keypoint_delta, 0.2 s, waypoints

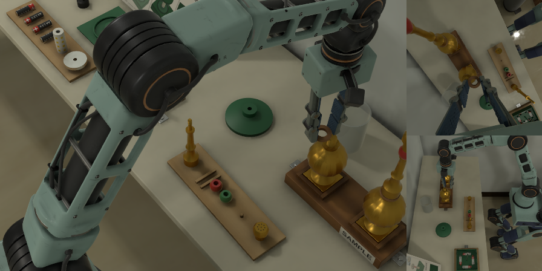R 206 878 705, -1 100 0, -92 -1 -40, 32. Base. Camera 1087, 0 79 61, 100 0 0

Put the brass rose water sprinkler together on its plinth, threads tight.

R520505510498499497507499504 B500500500
